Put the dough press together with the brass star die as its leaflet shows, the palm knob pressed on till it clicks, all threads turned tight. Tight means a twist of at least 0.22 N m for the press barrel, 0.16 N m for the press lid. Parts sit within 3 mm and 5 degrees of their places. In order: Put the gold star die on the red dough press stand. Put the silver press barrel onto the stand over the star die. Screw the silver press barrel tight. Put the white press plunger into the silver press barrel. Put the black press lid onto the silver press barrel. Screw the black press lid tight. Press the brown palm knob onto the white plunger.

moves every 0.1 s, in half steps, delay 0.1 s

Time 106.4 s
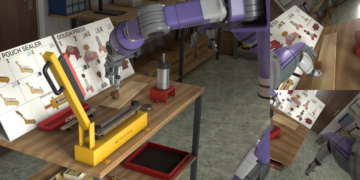C522 R579644745500600500418500557096t515488623i521606624m504606625r487607622e653645718 L480670690500600500525500403054t515488624i524419625m506418625r490460566e515584611

hold
hold
hold
L502508499500498500500
L501518497
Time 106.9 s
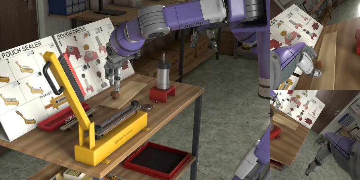C522 R579644745500600500418500557096t515488623i521606624m504606625r487607622e653645718 L480671690500600500525500403054t515488624i524419625m506418625r490460566e515585611

L501526497
L500524500
L500522500
L500518500t500497500i500503500m500502500
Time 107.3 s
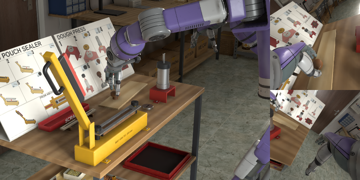C522 R579644745500600500418500557096t515488623i521606624m504606625r487607622e653645718 L480676690500600500526500403054t515488624i524419625m506418625r490460566e515588612

L500514500t500492500i500508500m500508500
L498508501t500488500i500512500m500512500
Lt500489500i500512500m500512500
Lt500491500i500506500m500505500
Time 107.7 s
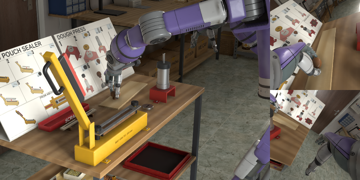C522 R579644745500600500418500557096t515488623i521606624m504606625r487607622e653645718 L480679690500600500526500403040t515481625i524426626m506426625r490460566e516590613

Lt501493499i499504499m500502499
Lt502476493i498511497m500510496r500500498
Lt504462485i497519494m500517493r500500497
L500498500t505459483i497522493m500520492r500500497
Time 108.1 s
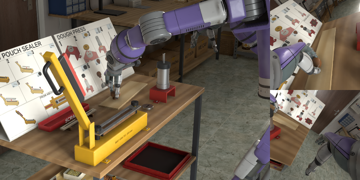C522 R579644745500600500418500557096t515488623i521606624m504606625r487607622e653645718 L480679690500600500526500403034t515478625i524429626m506429625r490460565e516590613

L500492500t505458482i497525492m499522491r500500497
L500482500m499523491r500500497
L502472499r500500497
L505456502r500500497e493462490
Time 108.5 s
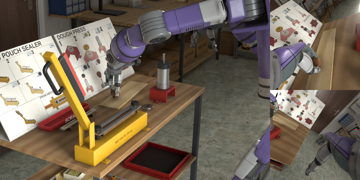C522 R579644745500600500418500557096t515488623i521606624m504606625r487607622e653645718 L480677690500600500526500403032t515477624i524430626m506429625r490460561e516589612

L512444503t505460483i497523493m499521492r500499497e492448486
L524430504t504462484i497522493m499519492e492438482
L537424505t504464486i497521494m500519493r500499498e496434478
L548418509t504465487i497520494m500518493r500499499e501442473
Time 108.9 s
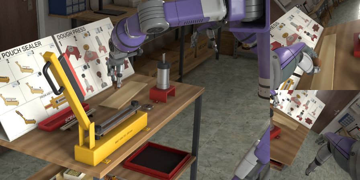C522 R579644745500600500418500557096t515488623i521606624m504606625r487607622e653646718 L483666690500600500526500403032t515477624i525430626m505430625r490459558e514579609

L555420510t503466487i497519494m500517493e505456467
L562422511t503467488m499517494r499499499e505462473
L567424511e506462475
L572428513t504464487i497520494m499518493e506464480
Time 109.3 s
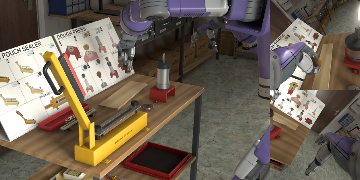C522 R579644745500600500418500557096t515488623i521606624m504606625r487607622e653645718 L495648692499600500526500403033t515478624i525430626m506430625r490458556e515568603

L577434513t505462485i497521493m499519492e505470487
L577436513e505470496
L579442514i496521493
L579452514
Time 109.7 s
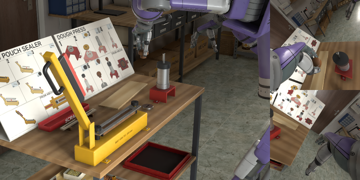C522 R579644745500600500418500557096t515488623i521606624m504606625r487607622e653645718 L511633694499600500526500403032t515477624i525430626m505430625r489457556e516561600

L575464514t504461484
L562486511t504460484i497522493
L550502508t504459483m501520492
L529514506i497523492
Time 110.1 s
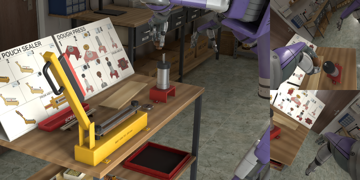C522 R579644745500600500418500557096t515488623i521606624m504606625r487607622e653645718 L526625697499600500526500403032t515477624i524430626m505430625r489457556e516558603

L512516503t504460484i497522493m500519493
L503514501
L500508500
Lt504462485i498521493
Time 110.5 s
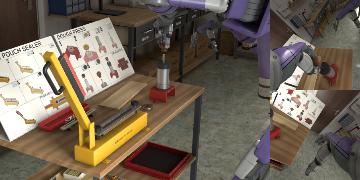C522 R579644745500600500418500557096t515488623i521606624m504606625r487607622e653645718 L530628698500600500526500403032t515477624i523430626m506430625r489457556e515559605

hold
Lt503464486i498520494m500518493
Lt504462485i497521494
L500502500
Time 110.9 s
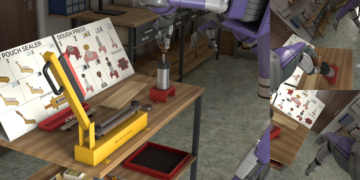C522 R579644745500600500418500557096t515488623i521606624m504606625r487607622e653645718 L530629698500600500526500403032t515478624i524430626m506430625r489457556e515560605

L500506500501500502500
L499508503502500504500
L499510503500500504500t503463486
L500512500e498500505
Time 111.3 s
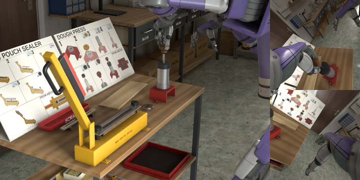C522 R579644745500600500418500557096t515488623i521606624m504606625r487607622e653645718 L530630698499600500526501403032t515477624i524430626m506430625r489457556e515560605

L500512500t503464486i497520493e499500503
L500510500t503466488i497519494m500517494e499504503
L500510500t504465487e499506503
L501514497t504463486i497520494m499518493e498508501
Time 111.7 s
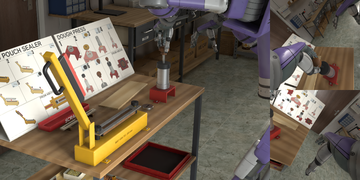C522 R579644745500600500418500557096t515488623i521606624m504606625r487607622e653645718 L530632698497600500526501403032t515478624i524430626m506430625r489457556e515561606

L500510500m499518493
L500512500
L500516500
L499520498t504462485i498521493
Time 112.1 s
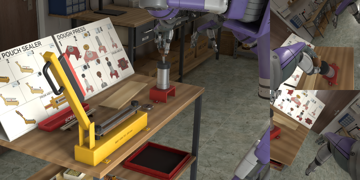C522 R579644745500600500418500557096t515488623i521606624m504606625r487607622e652646718 L530634698497600501526501403032t515478624i523430626m505430625r489457556e514562606

L499524498t504460484m500519492
L499528498t505458483i497522493m500520492
L498500501500500500500t505457482i497523493m500520492
L499500498
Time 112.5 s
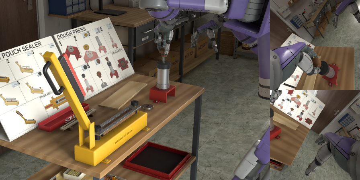C522 R579644745500600500418500557096t515488623i521606624m504606625r487607622e653646718 L530634699497600501526502403032t514478624i524431625m505431625r489457556e514563607

L498502501500500500500i497523492
hold
hold
hold
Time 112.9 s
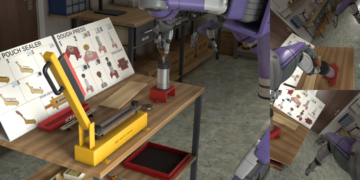C522 R579644745500600500418500557096t515488623i521606624m504606625r487607622e652646719 L530634698498600501526501403032t514478624i524431626m506431625r489457556e514563606

L499496498
L499490498t505458483i497521493
L499482498t505459484m500519492
L500478500t505460484
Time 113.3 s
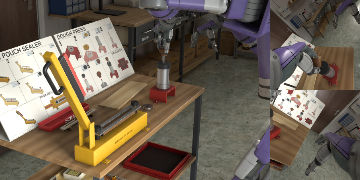C522 R579644745500600500418500557096t515488623i521606624m504606625r487607622e652646719 L530633698498600501526501403032t515478624i524431626m506431625r489457556e514562606

L500482500t505461485i497520493m500518493
L500486500
L500492500t505462486
hold
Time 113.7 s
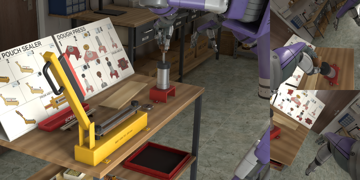C522 R579644745500600500418500557096t515488623i521606624m504606625r487607622e652646719 L530629698497600501526501403033t515478624i524431625m506431625r489457556e515560605

hold
L501506502t504461485
L502514504
L501518502
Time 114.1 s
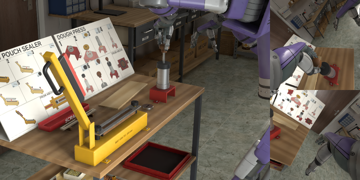C522 R579644745500600500418500557096t515488623i521606624m504606625r487607622e652646718 L530630698497600501526501403033t515479624i524431625m506431625r489457556e515560605

L500518500
L500516500
L500510500t503469491i498515496m499514495
Lt501489498i499505499m500505499
